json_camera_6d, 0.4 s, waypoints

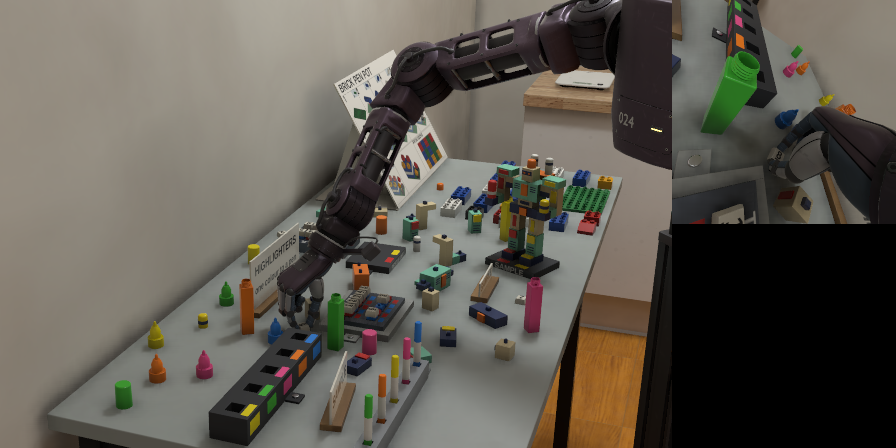R -55 160 1661, -1 94 35, -86 17 -48, 6, tips 13 25 105, 13 51 106, 5 37 62, -8 34 55, -18 33 50. Base. Camera 1519, 1 -94 -35
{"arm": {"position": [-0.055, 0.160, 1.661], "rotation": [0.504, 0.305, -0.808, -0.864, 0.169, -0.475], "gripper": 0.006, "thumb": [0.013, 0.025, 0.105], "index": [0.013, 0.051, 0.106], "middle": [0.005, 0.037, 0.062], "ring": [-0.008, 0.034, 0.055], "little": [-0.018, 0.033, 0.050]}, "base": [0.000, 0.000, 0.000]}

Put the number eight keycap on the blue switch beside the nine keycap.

{"arm": {"position": [-0.054, 0.152, 1.658], "rotation": [0.500, 0.305, -0.810, -0.866, 0.168, -0.471], "gripper": 0.000, "thumb": [0.015, 0.041, 0.100], "index": [0.015, 0.037, 0.100], "middle": [0.005, 0.037, 0.057], "ring": [-0.008, 0.034, 0.051], "little": [-0.017, 0.034, 0.046]}, "base": [0.000, 0.000, 0.000]}
